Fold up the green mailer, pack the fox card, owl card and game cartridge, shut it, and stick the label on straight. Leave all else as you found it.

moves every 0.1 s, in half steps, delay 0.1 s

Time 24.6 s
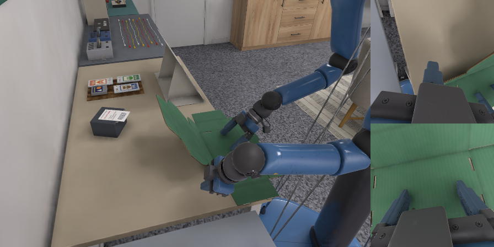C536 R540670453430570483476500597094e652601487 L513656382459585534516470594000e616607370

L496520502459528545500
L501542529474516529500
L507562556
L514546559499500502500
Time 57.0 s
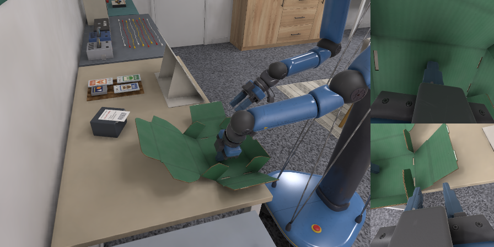C536 R551651484426564480474500597042e662605538 L530672429479593530477466591000e617591418

R492486438
hold
hold
hold
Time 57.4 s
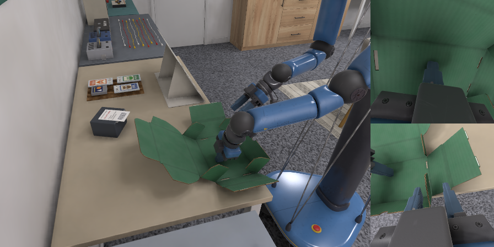C536 R550648473426564480474500597042e654607536 L530672428479593530477465591000e617591417

R472526480
R449548465
R439556466
R440554476
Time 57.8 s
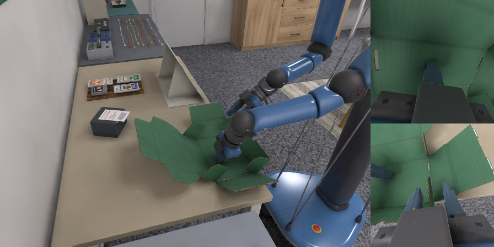C536 R543655469426564480474500597042e649607532 L530672428478593530477466591000e617591417

R443546482
R443538485
R448524485501502498500
R454510487
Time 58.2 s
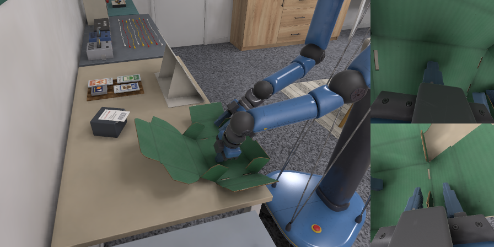C536 R531664466426564480474500597042e638607523 L530672428478593530477466591000e617591417

R456508486
R456510486
R456514486
R460516489 L504520490496500500539
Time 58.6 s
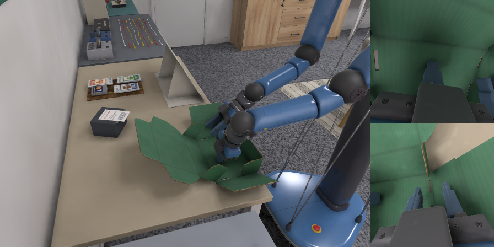C536 R522664463426564481475500597042e630606518 L530672428478593530477466591000e617591417

R472518492 L504484479
R488520497 L504442467
L494416454490500496500
R501516503 L486416441481500493500
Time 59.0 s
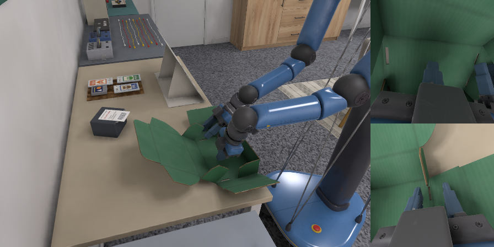C536 R518666462427565481475500597042e625605515 L530663423479594528477468592006e620593417

L474432426471500489500
R501516503501500503500 L467452417465500487500
L469476423468500487500
L474502436474500488461
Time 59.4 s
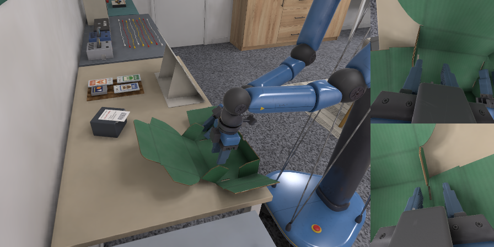C536 R518666462427566481474500597042e624605515 L525650407486599507475490596039e613588414

L481530459484500495500
L487550482
L497546498
L496518500
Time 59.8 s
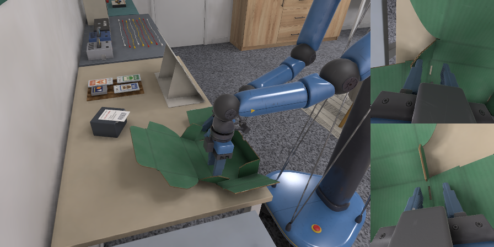C536 R518666461427566481474500597042e624605515 L522656400490600497475500597031e604580413

hold
L500502500501500503500
L507504504496500514500
L515504507493500526500
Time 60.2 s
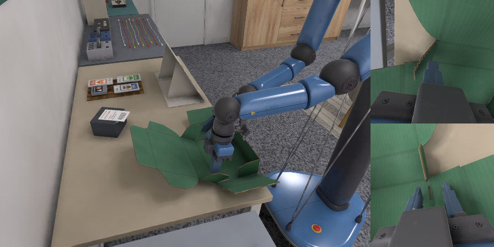C536 R518666461427566481474500597042e624605515 L522657400488599497475500597000e605581413

L522504507491500532500
L526506507489500540500
L529510511489500547500
L529516511488500549500
